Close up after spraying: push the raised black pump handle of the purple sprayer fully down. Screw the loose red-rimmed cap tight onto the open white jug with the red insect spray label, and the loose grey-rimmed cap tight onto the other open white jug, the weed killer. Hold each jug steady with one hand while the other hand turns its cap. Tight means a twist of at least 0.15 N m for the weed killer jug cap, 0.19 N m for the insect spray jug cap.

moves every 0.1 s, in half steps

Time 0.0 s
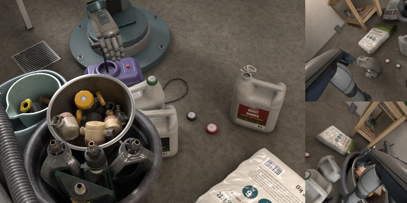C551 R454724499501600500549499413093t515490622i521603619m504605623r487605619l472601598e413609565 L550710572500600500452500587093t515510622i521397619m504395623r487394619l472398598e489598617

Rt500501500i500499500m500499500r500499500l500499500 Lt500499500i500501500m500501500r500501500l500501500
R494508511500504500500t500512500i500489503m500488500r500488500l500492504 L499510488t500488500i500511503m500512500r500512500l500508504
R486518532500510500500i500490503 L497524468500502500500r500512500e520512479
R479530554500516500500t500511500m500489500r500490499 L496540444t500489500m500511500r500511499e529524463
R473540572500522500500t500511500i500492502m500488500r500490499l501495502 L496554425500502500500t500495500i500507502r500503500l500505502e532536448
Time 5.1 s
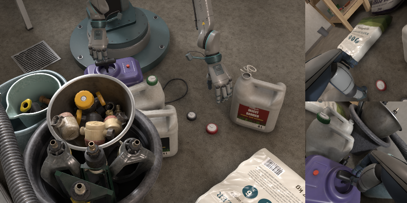C551 R432787550500600500496500400008t515537622i521559622m504559623r488560619l473562608e429656559 L545792499500600500461500592065t515492622i521413623m504412623r488412619l472412605e522689587

R500516498
R500516500
R500516500
R500500500
Rt500502500i500498500
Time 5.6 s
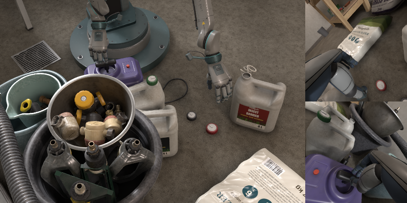C551 R432789550500600500496500400009t515535622i521559622m504559622r488560619l473562608e430658558 L545792499500600500461500592065t515492622i521413623m504412623r488412619l472412605e522689587

Rt501507498i500496499m500499500
Rt501511496i500495498m500497499
Ri500496499
hold
R500496500i500499500
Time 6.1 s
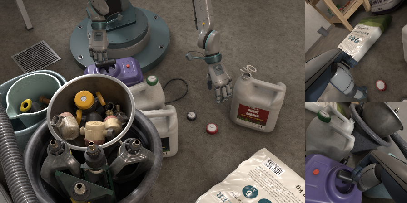C551 R432789550500600500496500400000t516544619i521555621m504556622r488560619l473562608e430658558 L545792499500600500461500592065t515492622i521413623m504412623r488412619l472412605e522689587

R502476498t500494502i500506502m500507502r500507501l499506501
R509454494500496500500t499477504i500520503m500516502r500518501l498518500
R527438476500484500500t499467503i500525502m500526501r500522500l500521498
R546432457500474500500t499472501i500522500l501514498
R558432446500468500500i500514499m500514499r500511499l501509498
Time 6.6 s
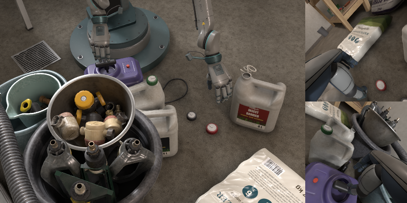C551 R438776545500600500507500400051t515514623i521580624m504580623r487581620l472582606e424644565 L545792499500600500461500592065t515492622i521413623m504412623r488412619l472412605e522689587

R561436444500464500500l500506498
R562434446500460500500
R562428447502456498500
R558422455502452498500
R551420462500450500500
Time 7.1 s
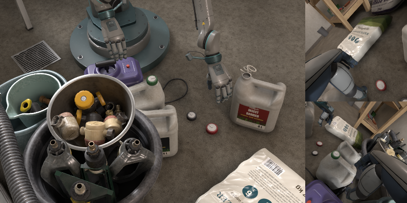C551 R454757531500600500545500410063t515508622i521587623m504587623r487587619l472588605e412632575 L545792499500600500461500592065t515492622i521413623m504412623r488412619l472412605e522689587

R550418465500448500500
R550418467502448498500
R548420467502450498500
R547422469500450500500
R541432473500456500500
